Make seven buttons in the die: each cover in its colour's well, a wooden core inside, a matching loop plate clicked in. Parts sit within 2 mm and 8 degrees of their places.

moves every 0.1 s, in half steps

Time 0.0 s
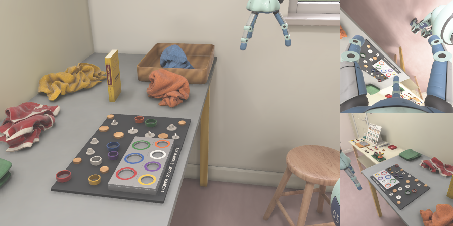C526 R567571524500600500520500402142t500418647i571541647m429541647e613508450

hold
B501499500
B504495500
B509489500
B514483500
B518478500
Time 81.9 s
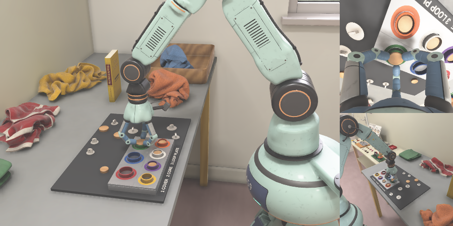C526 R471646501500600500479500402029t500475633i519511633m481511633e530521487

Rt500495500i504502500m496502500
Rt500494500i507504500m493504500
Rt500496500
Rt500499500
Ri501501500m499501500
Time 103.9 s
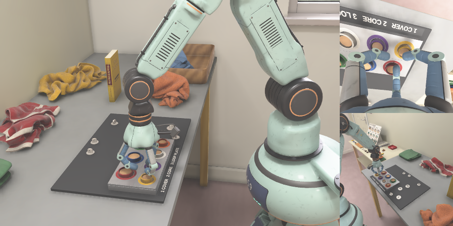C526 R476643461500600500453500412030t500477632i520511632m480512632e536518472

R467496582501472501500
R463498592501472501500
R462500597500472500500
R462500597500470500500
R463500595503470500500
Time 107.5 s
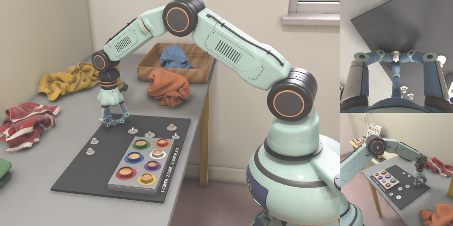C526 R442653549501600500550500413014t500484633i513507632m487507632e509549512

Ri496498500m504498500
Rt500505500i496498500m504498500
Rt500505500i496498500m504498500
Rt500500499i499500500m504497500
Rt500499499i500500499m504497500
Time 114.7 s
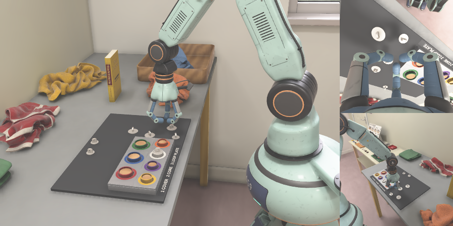C526 R492640527500600499485499401015t500484633i513507633m487508632e543514493

R517528586
R512538559
R506542531503498500500
R503528511
hold
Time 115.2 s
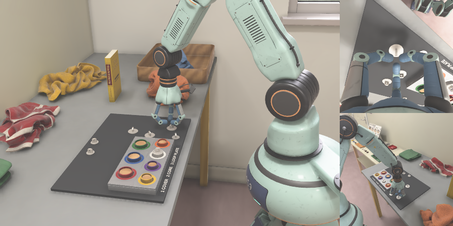C526 R494648538500600500486500401015t500484633i513507633m487508632e537519502

R500500500
hold
R500502500
R500514500
R500526500500498500500
R500526500
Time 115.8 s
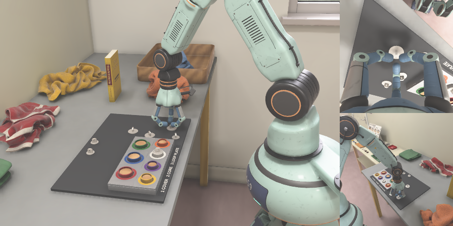C526 R494651538500600500487500401015t500484633i513507633m487508632e536520503

R500518500
R500508500
hold
hold
Rt500505500i495497500m504498500
hold
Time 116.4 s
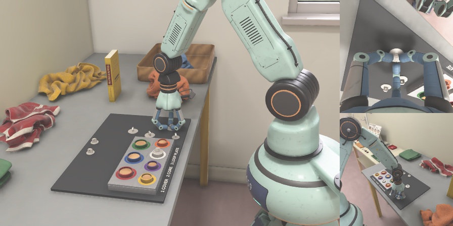C526 R494653538500600500487500401013t500485633i512507633m487507632e534521504

Rt500505500i495497500m504497500
Rt500505500i495497500m504497500
Rt500499500i500500499m504497500
Rt500499499m504498500
Rt500502499i497498498m501500499
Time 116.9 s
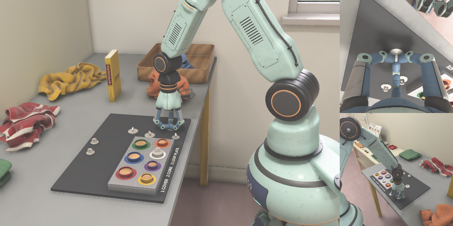C526 R494653538500600500487500401004t500488633i509505633m493504633e534521504

Rt500507497i492495496m504498496
Rt500509495i488493492m508496493
hold
R500496500i491491491
R500488500
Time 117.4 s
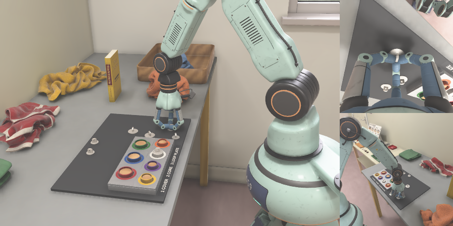C526 R494653538500600500487500401001t500490633i506507633m494503631e534521504

R497476494500502500500
R490464485500504500500
R477460466500504500500
R465466447500504500500
R455478431500504500500
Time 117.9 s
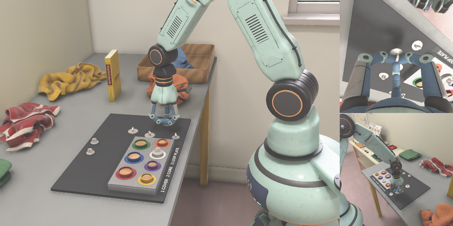C526 R490644531500600500484500401001t500490633i506507633m494503631e538517497

R451490427500504500500t500508494i491489490
R451496427497504500500m508497495
R451500427497504500500t500509493i489488489m509497494
R454502430499504501500t500510493i489488488m510496493
R458500434499504501500i488487487
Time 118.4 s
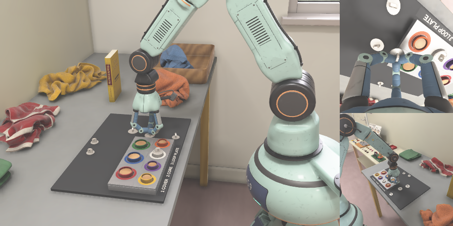C526 R476643511500600500480500402001t500490633i507507633m494503632e534519490

R464502442500506500500t500511492m511496492
R473506459500506500500
R484506476
R493502490
R499500499
